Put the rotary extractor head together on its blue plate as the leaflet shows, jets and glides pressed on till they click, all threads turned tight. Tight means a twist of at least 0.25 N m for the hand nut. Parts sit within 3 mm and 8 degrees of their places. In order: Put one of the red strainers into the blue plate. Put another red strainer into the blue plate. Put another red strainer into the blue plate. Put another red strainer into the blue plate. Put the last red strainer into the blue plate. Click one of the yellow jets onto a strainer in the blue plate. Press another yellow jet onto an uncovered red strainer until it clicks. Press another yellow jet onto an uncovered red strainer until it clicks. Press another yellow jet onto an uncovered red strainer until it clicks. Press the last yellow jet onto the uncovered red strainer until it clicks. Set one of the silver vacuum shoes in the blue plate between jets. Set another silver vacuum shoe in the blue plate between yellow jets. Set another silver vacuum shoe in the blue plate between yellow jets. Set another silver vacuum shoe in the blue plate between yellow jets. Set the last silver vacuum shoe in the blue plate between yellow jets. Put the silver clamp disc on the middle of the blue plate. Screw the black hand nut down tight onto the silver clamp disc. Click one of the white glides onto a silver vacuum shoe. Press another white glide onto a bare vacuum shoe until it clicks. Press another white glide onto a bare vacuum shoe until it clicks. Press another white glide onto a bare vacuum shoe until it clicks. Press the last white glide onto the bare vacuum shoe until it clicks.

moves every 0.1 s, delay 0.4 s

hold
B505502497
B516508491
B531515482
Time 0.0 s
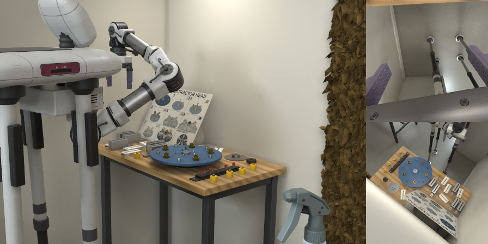C512 R436569757499600500577501436110e491552697

B542519477
B545520475
B538517478
B525512485
hold
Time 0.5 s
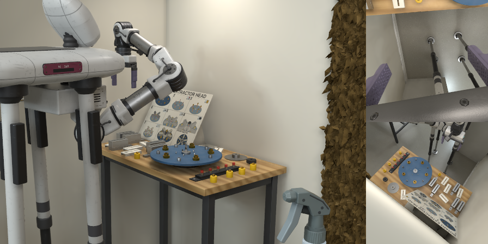C512 R445569766499600500574501433110e497552703

hold
hold
hold
hold
hold
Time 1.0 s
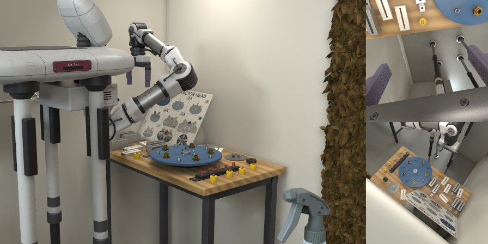C512 R454570775499600500571501429110e503552710

hold
hold
Re495490490
Re490482482
Re489481483
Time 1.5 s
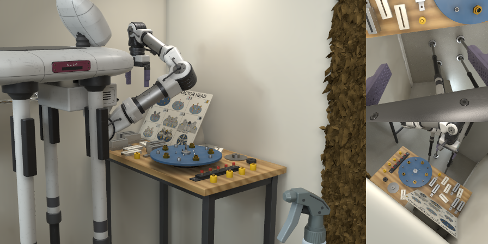C512 R454569774499600500571501429110e503552710

hold
hold
hold
hold
R508506492500500500460
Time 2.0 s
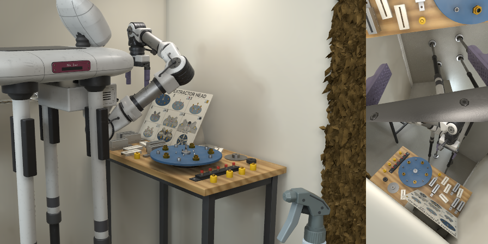C512 R454569775499600500571501429110e499546704

R517513484500501500460
R528520474500503500460e514520467
R534524467500505500500e515525457
R538528463500506500460e514531452
R539530462499506500460e511534452
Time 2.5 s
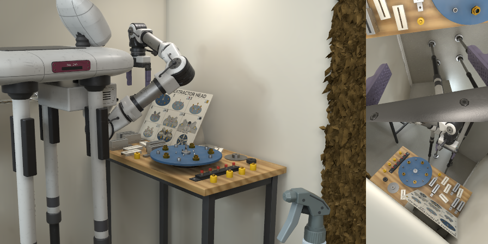C512 R458572772499600500570501429110e502549700

R540531463499507500460e500524444
R539531463499508500466e490516440
R538531462499508499500e482510439
R538532463500508499500e477508444
R538532464500509500500e475508448
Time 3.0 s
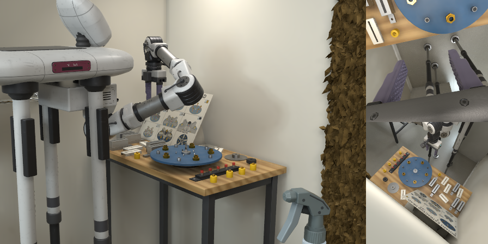C512 R477587753499600500563501422046e507563675

R538533464500509500500e478515456
R538534465500508499500e475510460
R537535465500508499500e477512467
R535536465499507499500e482519471
R535539467500506500500e487527476
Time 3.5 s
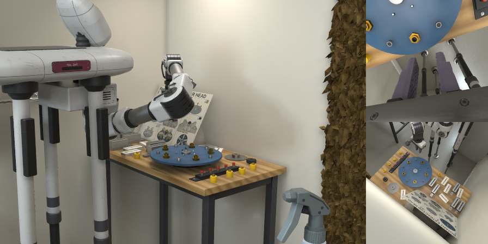C512 R497604734499600500550501413026e496570646

R533542470500506500500
R529543473500505499500
R520538481500503499500
R512531490
R505518496
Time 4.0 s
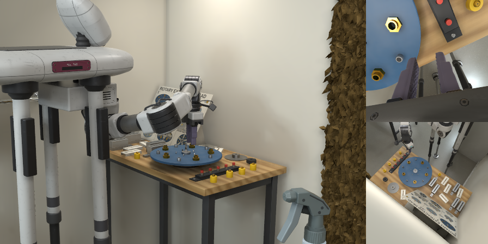C512 R516624716499600500538501408026e487581631

R502507499
hold
hold
R502508499
R504517498
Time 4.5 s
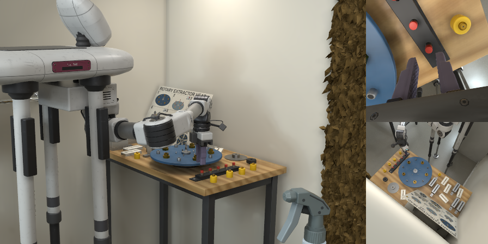C512 R522638710500600500536500407026e485589628

R504521498
R502519500
R500512500
hold
hold
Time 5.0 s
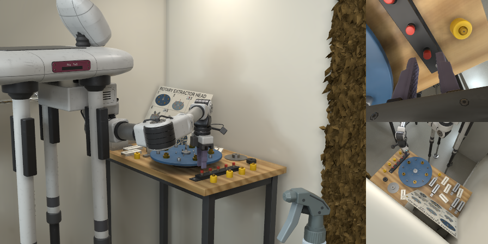C512 R523643710500600500536500407026e485591628

hold
R500500500500500500474
hold
hold
hold
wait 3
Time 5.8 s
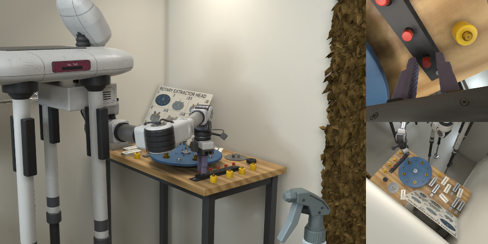C512 R523646710500600500536500407026e485593627

hold
R500492501
R500479501
R493468506
R481464516
R469467528
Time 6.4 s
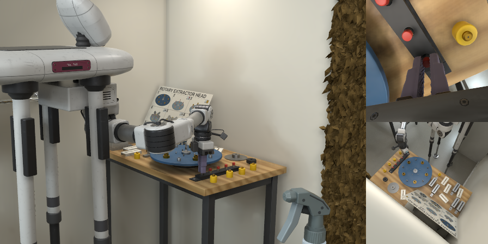C512 R523646710500600500536500407010e485592627

R462473535
R457480539
R454485541
R454491542e521477535
R455499541
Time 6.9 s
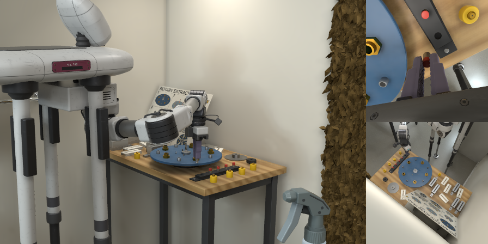C512 R514630718500600500536500407010e489582633

R463508534
R476517522
R488517511
R496509504
hold
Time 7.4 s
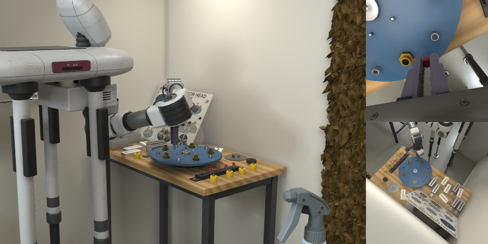C512 R491625739500600499536499407010e500572651

hold
hold
R502502501
R503503502
R502504502
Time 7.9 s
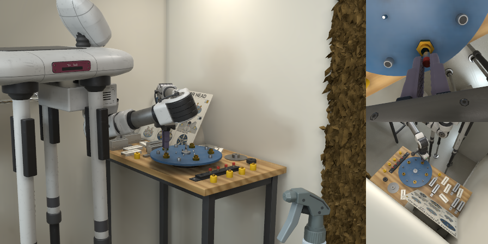C512 R486630743500600500536500407010e502572654

R501505501
R500505501
R500505500
R500505500
R500505500
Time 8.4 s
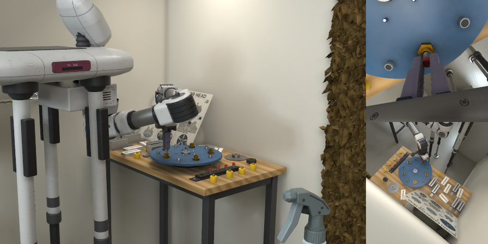C512 R487632744500600500536500407010e503573655

R500505500
R500505500
R500505500
R500505500
R500503500501500500500
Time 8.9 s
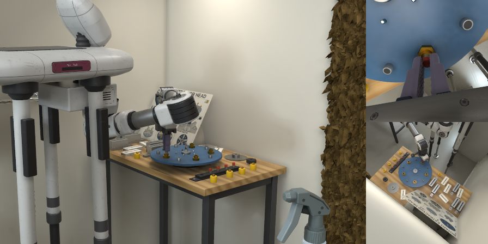C512 R487634744500600500536500407010e503574655

hold
hold
R500501500500500500515
hold
hold
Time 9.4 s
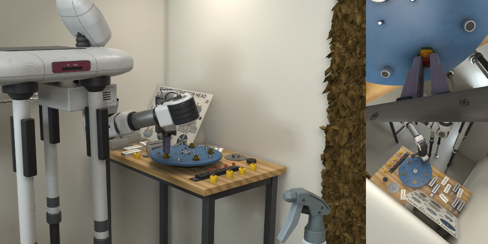C512 R487636744500600501536501407010e503575654

hold
R500498500
R500487500
R504476498
R518474489
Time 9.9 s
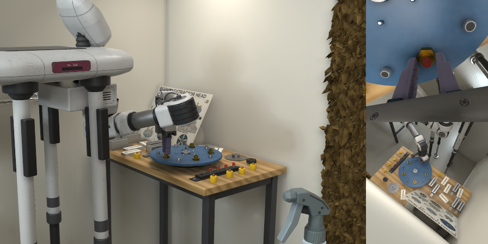C512 R487636744500600501536501407025e503575654

R533479480
R544489472
R550498469e484511473
R553506468499500500500
R553512468
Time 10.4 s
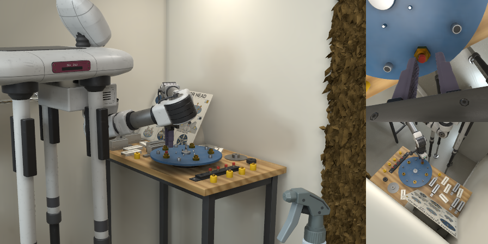C512 R494626740500600501536501407025e500574649

R550518469
R546523471
R534526479
R521525487
R509516495
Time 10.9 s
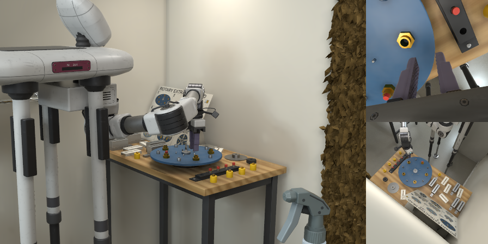C512 R521630723499600501536501407025e493582637

R503506499
hold
hold
R501507500
R502513500
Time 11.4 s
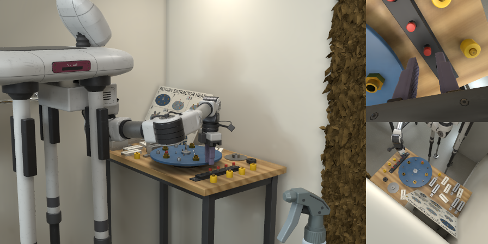C512 R531639717500600500536500407025e492588635

R501516500
R500514500
R500509500
hold
hold
hold
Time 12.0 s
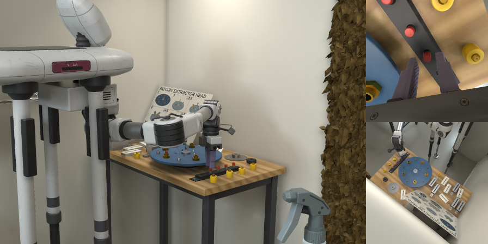C512 R531645717500600500536500407025e493591635

R500500500500500500474
hold
hold
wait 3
R500492500
R500479500
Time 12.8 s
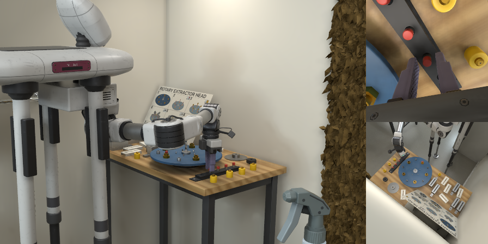C512 R531646717500600500536500407012e493591635

R494467508
R485462521
R477466533
R472474540
R474487536
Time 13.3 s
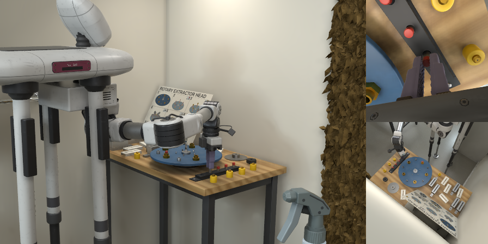C512 R531640717500600500536500407010e493587635

R482501525
R490508513
hold
R499502501
hold
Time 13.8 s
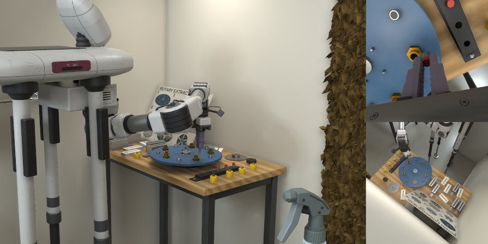C512 R519627734500600500536500407010e500579647

hold
hold
R501502500
R501503500
R500504500
R500505500
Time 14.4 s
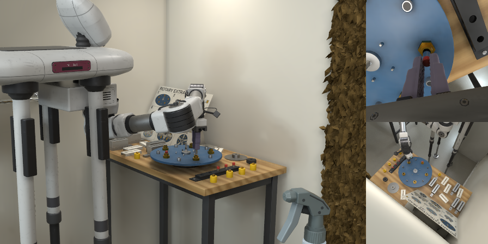C512 R517629736500600500536500407010e500580647

R500505500
R500505500
R500505500
R500505500
R500505500
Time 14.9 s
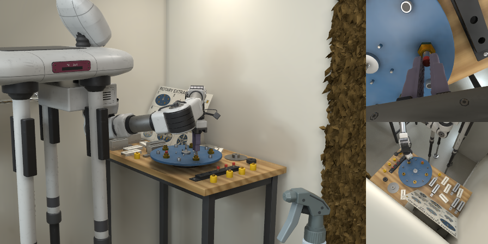C512 R518632736500600500536500407010e501581647

R500505500
R500505500
R500505500
R500505500
R500504500
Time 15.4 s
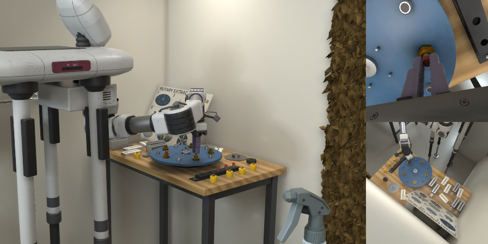C512 R518634736500600500536500407010e501583647

hold
hold
R500500500
hold
hold
hold
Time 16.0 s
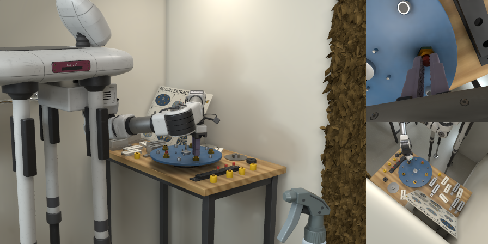C512 R518636736500600500536500407010e501583647

R500500500500500500516
hold
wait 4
R500496500
R501486500
R506480496
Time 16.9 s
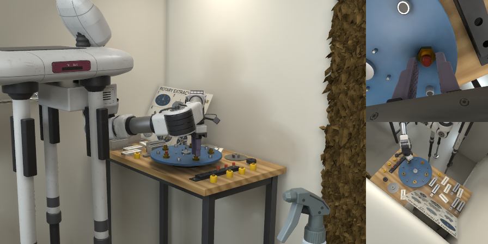C512 R518636736500600500536500407026e501583647

R519483488
R533492481
R544504476
R543514476
R531520482
R518520490
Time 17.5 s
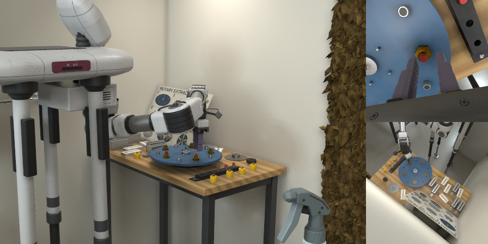C512 R523629733500600500536500407026e499581645

R507512496
hold
R500500500500500500500
hold
hold
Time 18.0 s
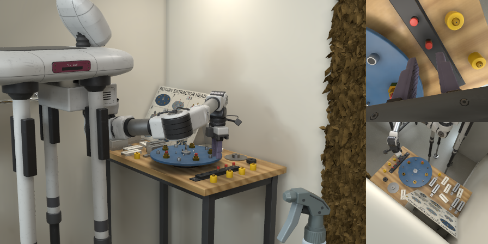C512 R539637724499600500536501407026e499587643

R501509500
R502517500
R502521500
R501519500
R500512500
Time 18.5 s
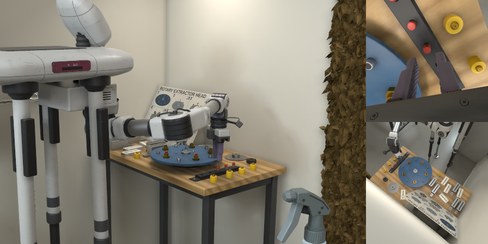C512 R539637724499600500536501407026e499587643

hold
hold
R500500500
R500500500500500500474
hold
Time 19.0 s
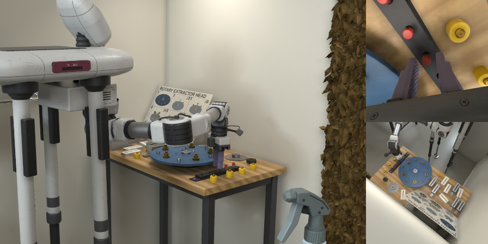C512 R540646724499600500536500407026e499591643

hold
hold
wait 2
R500498500
R500487500
R498475502
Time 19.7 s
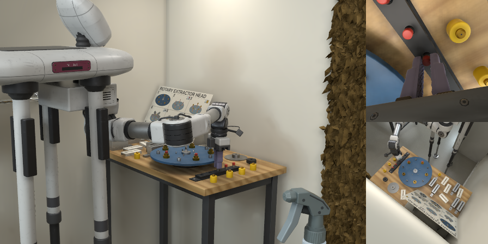C512 R540646724499600500536500407010e499591643

R489471510
R478473520
R467477531
R460480538
R456484542
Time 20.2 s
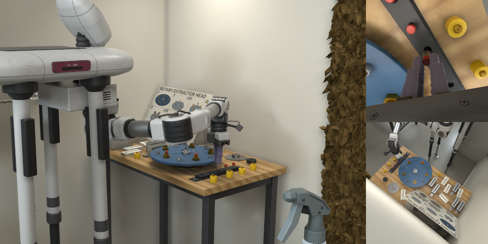C512 R538637725499600500536501407010e499587644

R455487542
R455489542
R455491543
R455493543
R455495543
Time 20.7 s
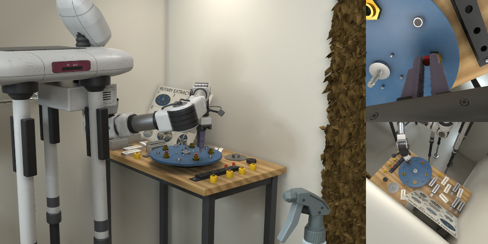C512 R518627745500600500536500407010e505579655

R456499542
R459504539e506489547
R470511528
R483514516
R493511507
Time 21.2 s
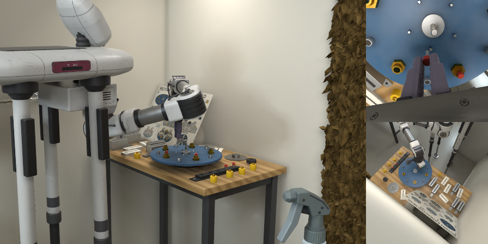C512 R494624767499600500536500407010e511572678

hold
hold
hold
R500501500
R499502500
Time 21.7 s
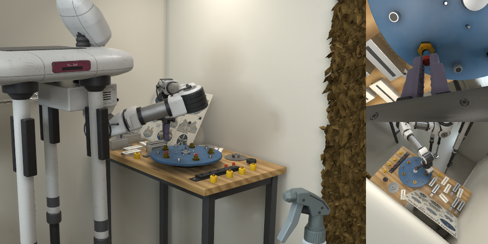C512 R485629776499600500536500407010e513571689

R498504500
R499505500
R500505500
R500505500
R500505500
R500505500
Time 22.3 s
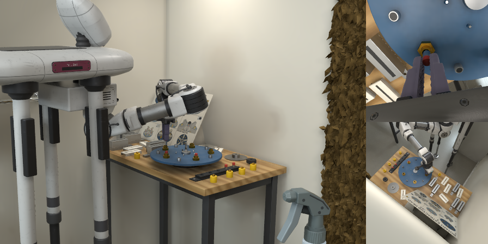C512 R485630776499600500536500407010e513572689

R500505500
R500505500
R500505500
R500505500
R500505500
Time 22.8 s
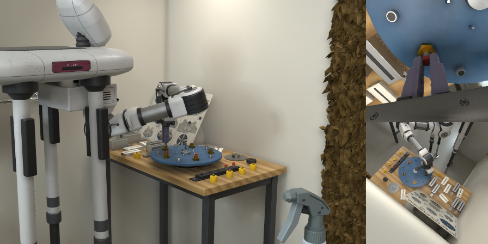C512 R485633776499600500536500407010e513573689

R500505500
R500504500
hold
hold
R500500500
